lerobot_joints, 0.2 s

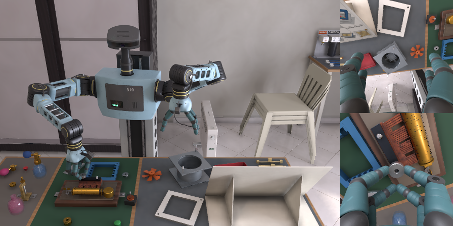R joints 102 27 -106 88 -79 79 -106, 506 -95 883, 0 1 -100, 96 -28 -1, 21, tips 18 -18 131, 19 19 131, -19 6 127, -19 -6 127. L joints 150 53 -130 88 122 -103 117, 452 332 1123, 0 0 -100, 0 -100 0, 112, tips 19 66 131, 19 -66 131, -19 -66 131, -19 66 131. Torso joints 623. Base. Camera 1536 478 1733, -88 -15 -45, -17 99 0
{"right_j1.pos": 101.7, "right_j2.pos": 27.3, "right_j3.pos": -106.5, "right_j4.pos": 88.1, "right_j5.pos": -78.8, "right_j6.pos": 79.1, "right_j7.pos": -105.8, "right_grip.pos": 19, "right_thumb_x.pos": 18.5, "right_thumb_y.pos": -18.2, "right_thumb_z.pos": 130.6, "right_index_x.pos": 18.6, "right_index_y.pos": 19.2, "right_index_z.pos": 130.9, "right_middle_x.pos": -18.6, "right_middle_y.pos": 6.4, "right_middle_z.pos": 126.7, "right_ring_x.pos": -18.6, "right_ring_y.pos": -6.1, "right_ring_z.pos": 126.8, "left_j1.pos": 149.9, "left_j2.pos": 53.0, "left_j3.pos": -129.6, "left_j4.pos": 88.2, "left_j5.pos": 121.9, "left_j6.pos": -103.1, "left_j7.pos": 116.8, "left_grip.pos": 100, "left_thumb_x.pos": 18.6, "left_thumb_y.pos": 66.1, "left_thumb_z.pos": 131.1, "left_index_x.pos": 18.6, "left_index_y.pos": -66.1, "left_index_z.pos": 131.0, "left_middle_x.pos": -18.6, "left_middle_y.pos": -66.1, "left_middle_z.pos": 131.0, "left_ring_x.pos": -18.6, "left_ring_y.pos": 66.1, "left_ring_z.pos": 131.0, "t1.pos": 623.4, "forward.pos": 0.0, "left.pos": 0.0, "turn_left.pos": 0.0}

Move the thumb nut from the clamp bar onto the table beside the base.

{"right_j1.pos": 99.9, "right_j2.pos": 25.9, "right_j3.pos": -104.3, "right_j4.pos": 84.4, "right_j5.pos": -80.2, "right_j6.pos": 81.2, "right_j7.pos": -144.2, "right_grip.pos": 6, "right_thumb_x.pos": 18.5, "right_thumb_y.pos": -8.6, "right_thumb_z.pos": 127.6, "right_index_x.pos": 18.6, "right_index_y.pos": 4.7, "right_index_z.pos": 125.9, "right_middle_x.pos": -18.6, "right_middle_y.pos": 5.9, "right_middle_z.pos": 127.2, "right_ring_x.pos": -18.6, "right_ring_y.pos": -5.7, "right_ring_z.pos": 127.4, "left_j1.pos": 149.9, "left_j2.pos": 53.0, "left_j3.pos": -129.6, "left_j4.pos": 88.3, "left_j5.pos": 121.9, "left_j6.pos": -103.1, "left_j7.pos": 116.8, "left_grip.pos": 100, "left_thumb_x.pos": 18.6, "left_thumb_y.pos": 66.1, "left_thumb_z.pos": 131.1, "left_index_x.pos": 18.6, "left_index_y.pos": -66.1, "left_index_z.pos": 131.0, "left_middle_x.pos": -18.6, "left_middle_y.pos": -66.1, "left_middle_z.pos": 131.0, "left_ring_x.pos": -18.6, "left_ring_y.pos": 66.1, "left_ring_z.pos": 131.0, "t1.pos": 623.5, "forward.pos": 0.1, "left.pos": 0.0, "turn_left.pos": 0.0}
